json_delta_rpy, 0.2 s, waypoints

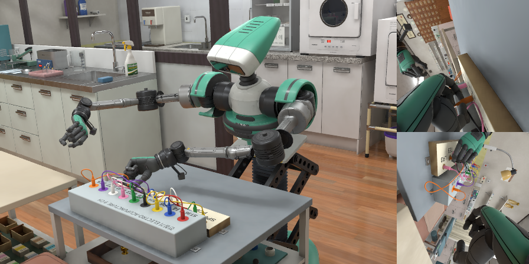R 703 -403 175, 90 0 -43, 0 100 -1, 12, tips 17 27 107, 18 66 107, 6 43 74, -10 40 66, -22 39 59. L 635 -157 51, 91 0 -42, 0 100 0, 0, tips 18 -37 105, 19 -57 107, 7 -44 64, -10 -41 57, -22 -41 52. Base. Camera 1573 1043 676, -71 -64 -28, -66 75 -5

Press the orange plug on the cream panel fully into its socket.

{"right": {"position": {"x": 0.3, "y": 0.0, "z": -0.5}, "thumb": {"thumb_x": 0.0, "thumb_y": 0.2, "thumb_z": 0.0}, "index": {"index_x": 0.0, "index_y": 0.5, "index_z": 0.1}, "middle": {"middle_x": 0.0, "middle_y": 0.1, "middle_z": 0.2}, "ring": {"ring_x": -0.1, "ring_y": 0.0, "ring_z": -0.4}, "little": {"little_x": 0.6, "little_y": 0.0, "little_z": -0.6}}, "left": {"position": {"x": -0.4, "y": 1.4, "z": -9.0}, "rotation": {"roll": 0.1, "pitch": 0.2, "yaw": 0.0}, "thumb": {"thumb_x": 2.4, "thumb_y": -17.5, "thumb_z": -11.5}, "index": {"index_x": 4.5, "index_y": 20.3, "index_z": -14.2}, "middle": {"middle_x": 0.0, "middle_y": 0.0, "middle_z": -0.8}, "ring": {"ring_x": 0.0, "ring_y": -0.6, "ring_z": -0.9}, "little": {"little_x": 0.2, "little_y": -0.2, "little_z": -0.6}}}
